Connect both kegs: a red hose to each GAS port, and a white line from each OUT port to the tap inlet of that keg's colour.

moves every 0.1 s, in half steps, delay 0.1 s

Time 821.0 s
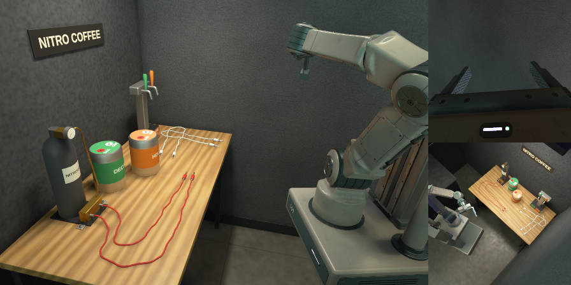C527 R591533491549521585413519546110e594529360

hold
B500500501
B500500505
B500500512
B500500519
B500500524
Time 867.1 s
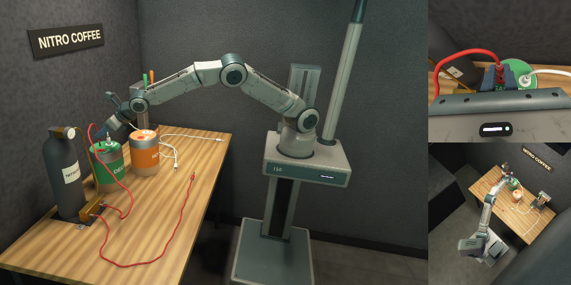C527 R393623493424565505507500600014e520554494

hold
R502508498
R502516496
R502518498
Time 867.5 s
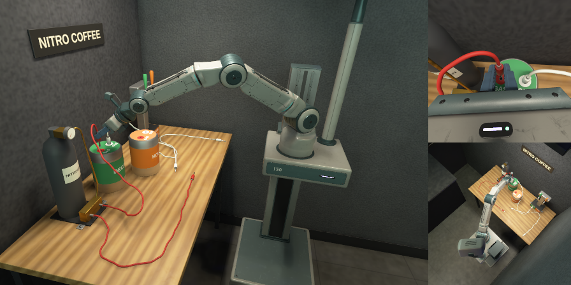C527 R393623493424565505506500600014e520554494

R500516500
R500512500
R500510500
R500510500
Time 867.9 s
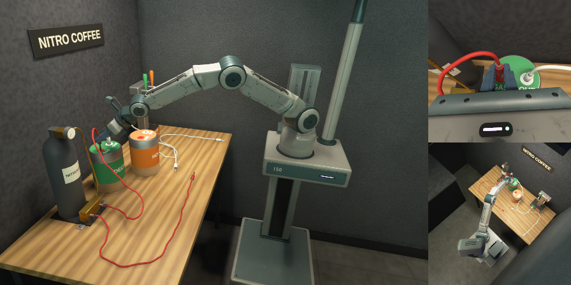C527 R393627493424565505506500600014e519556493

R500510500
R500506500
hold
hold
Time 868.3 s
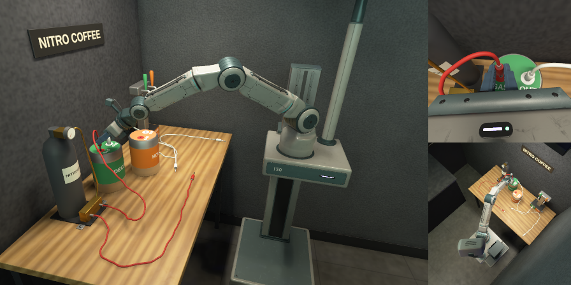C527 R393629493424565505506500600014e519557493

R500508500
R500518500
R500524500
R502530500
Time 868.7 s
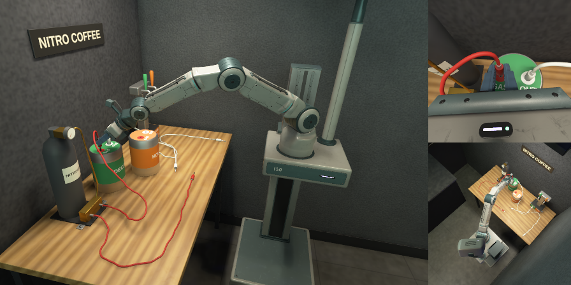C527 R393630493423564505506500600014e518558493

R500536500
R502534500498500498500
R502544500
R500552500
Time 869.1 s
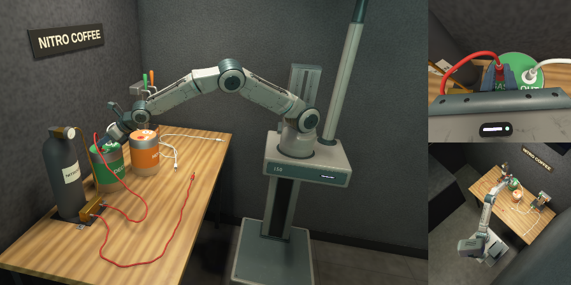C527 R393632493422562505506500600014e518558492

R500560498
R500554500
R500548500
hold
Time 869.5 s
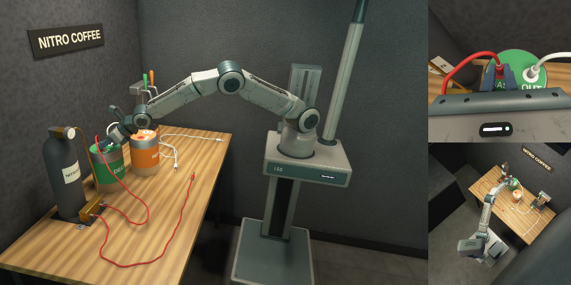C527 R393635493421561504506500600014e517560492

hold
R500532500
R500516500
R500506500
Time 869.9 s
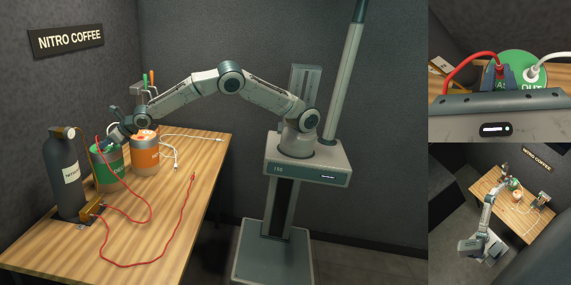C527 R393635493421561504506501600014e517560492

R500498500
R500496500
hold
hold
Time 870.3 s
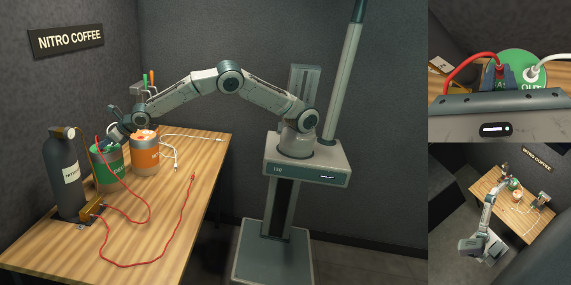C527 R393635493423564505506500600014e517559492

R500496500500500500516
hold
hold
hold
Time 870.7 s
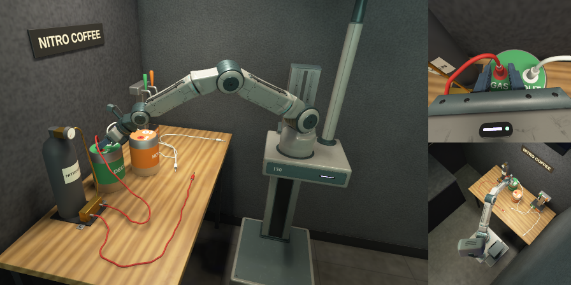C527 R393634493423564505506500600030e517559492

R512498498
R535486496
R551478494505496495500
R553482493509490489500
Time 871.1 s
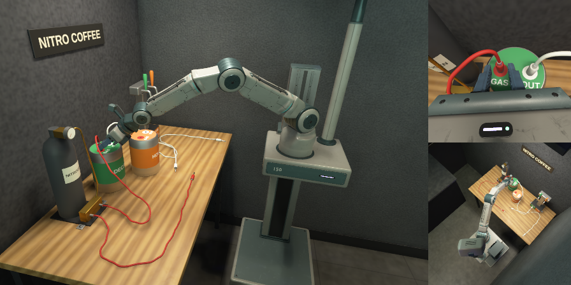C527 R396633492424564505506500600030e519556492

R558494489517482480500
R572504489522476471500
R585510485527472465500
R591522483529470463500e523468513
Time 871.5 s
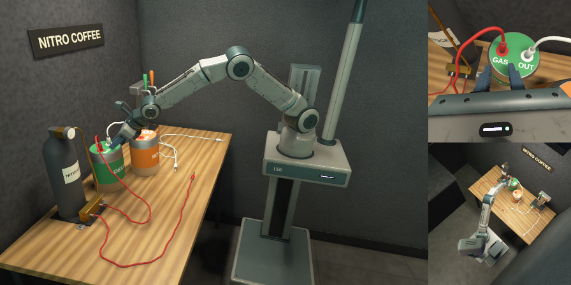C527 R409631490433574504493489599030e526546494

R589534483531468462500
R588542489531468462500
R588546493531468462500
R585548499531468462500
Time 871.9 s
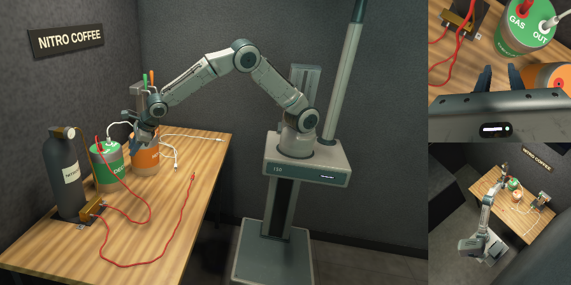C527 R428638487453588508466474590030e530541495

R583548511529468461500
R584546523529468461500
R584540535531468462500
R582534539531468462500
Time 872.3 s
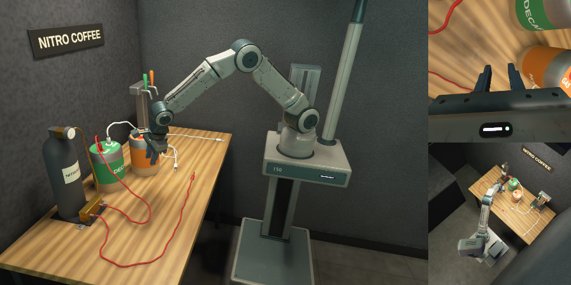C527 R446647489476595520438469572030e530541493

R582530541531468462500
R584528539529468461500
R585530533529468463500
R583534527531468464500
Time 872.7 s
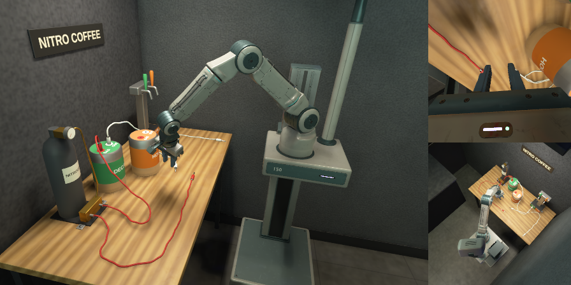C527 R464654498495592538415476548030e531541491

R573540525531470464500
R559544526529472465500
R541544525522478473500
R525538521514486482500
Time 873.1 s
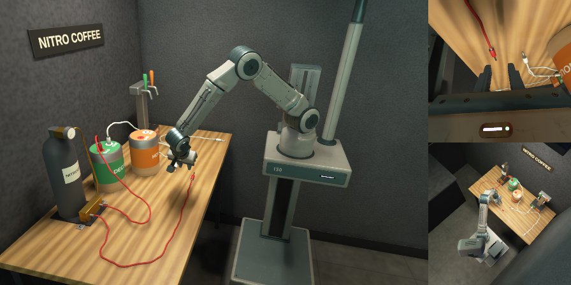C527 R479662504507582557403493523030e529546485

R510526515509492491500
R503512508
hold
hold
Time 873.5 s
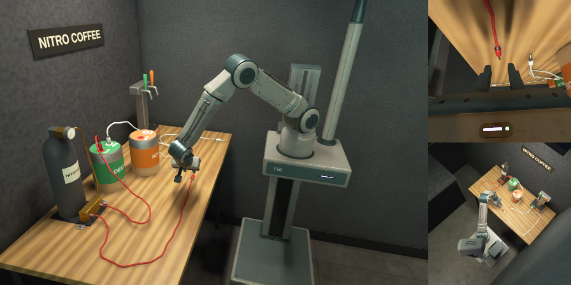C527 R483668507510576564401500516030e527552482

hold
R503518510500498500500
R507536523
R508550531500498498500
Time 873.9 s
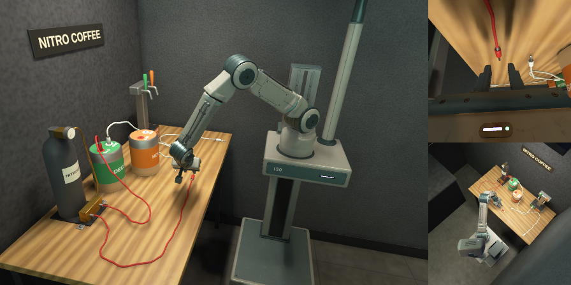C527 R483670508509576564401500515030e526552482

R506554531498496500500
R506550529
R505540523e481526506
R502530514
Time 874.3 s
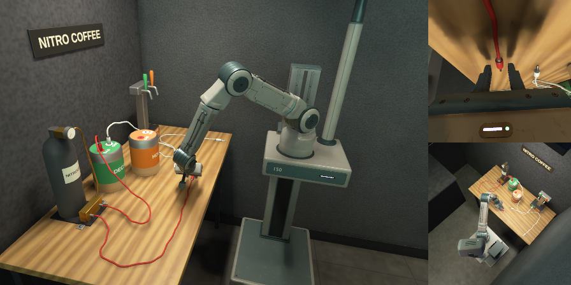C527 R484681515509577564401500513030e522558482

R501520510
R499510506
R500502502
R500502502500500500470
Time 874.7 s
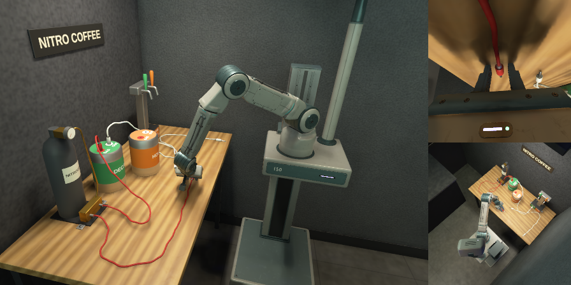C527 R485684516508577563401500513030e520561482

hold
hold
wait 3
R498482502498502504500
R494462501493506507500
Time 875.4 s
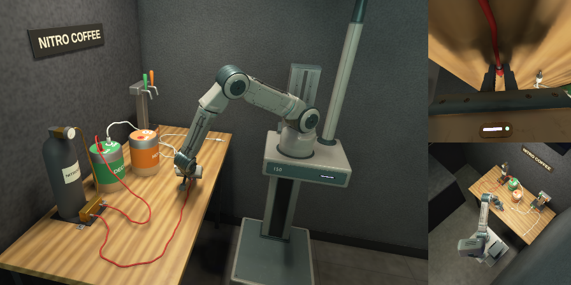C527 R485684516508577563401500513014e520561482

R486444500484514516500
R478438499477522523500
R466430500470528530500
R458424501467532536500
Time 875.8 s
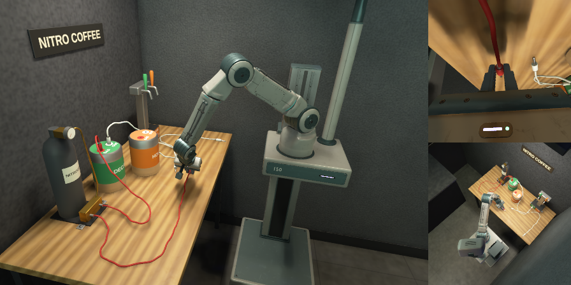C527 R481672516504585552404489526014e526546492

R449422504465532538500
R445422503465532536500
R441422503463532536500
R441422505463532538500
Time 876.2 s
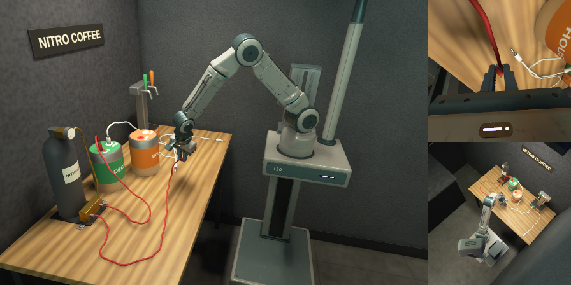C527 R472658517491594532416476549014e533535502

R441422505465530538500
R439420504465532538500
R439418504465532538500
R439418506465532538500
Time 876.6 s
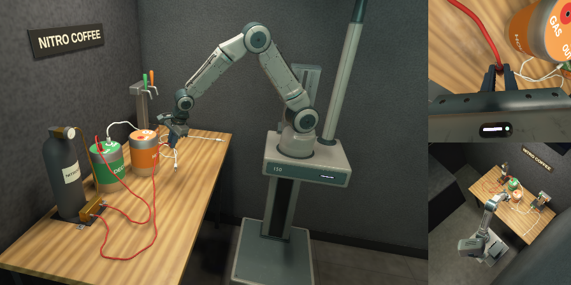C527 R459642518470595512438471573014e541527513

R434420508463530536500
R428424511463530538500
R419436518465532538500
R415452521465532536500
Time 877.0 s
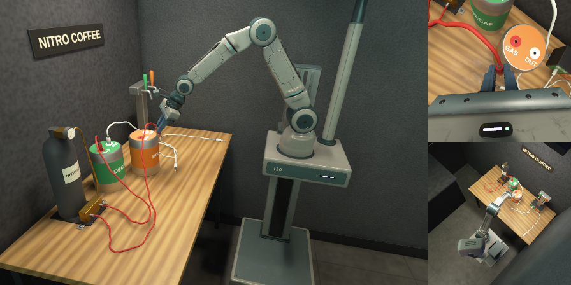C527 R445625519446584498465480591014e547523522

R420480524468528532500
R434504524474524529500
R460522513483516520500
R482528502491508511500
